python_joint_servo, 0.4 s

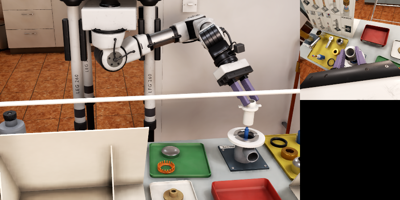R joints -112 102 76 115 107 63 -49, 629 436 206, 59 44 -67, 60 -80 0, 30. Torso joints 598. Camera 1633 124 663, -91 2 -41, 2 100 0
arm.servo_j([-1.959, 1.780, 1.330, 2.011, 1.875, 1.092, -0.861])
arm.gripper.move(0.030)
torso.move(0.598)

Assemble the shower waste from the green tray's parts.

arm.servo_j([-1.953, 1.766, 1.357, 2.022, 1.906, 1.091, -0.886])
arm.gripper.move(0.021)
